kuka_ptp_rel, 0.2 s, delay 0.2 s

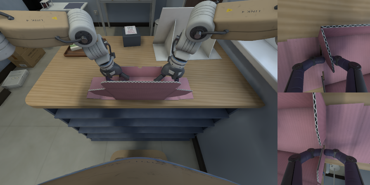R joints 107 14 -113 83 -63 27 -106, 420 -118 880, -12 20 -97, -5 -98 -20, 0, tips 0 -9 129, 0 7 129. L joints 101 14 -106 84 -63 6 -111, 469 97 868, 14 -20 -97, -6 -98 20, 1, tips 0 13 131, 0 -4 128. Torso joints 452. Base. Head 0 54. Camera 98 0 1310, 58 0 -82, 0 -100 0

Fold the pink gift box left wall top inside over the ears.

R: PTP_REL {A1 -0.81, A2 -0.09, A3 -0.34, A4 0.02, A5 0.86, A6 -1.77, A7 -0.22}
L: PTP_REL {A1 -0.17, A2 0.09, A3 0.03, A4 -0.32, A5 0.18, A6 0.36, A7 -0.28}
L: GRIP(0.0)
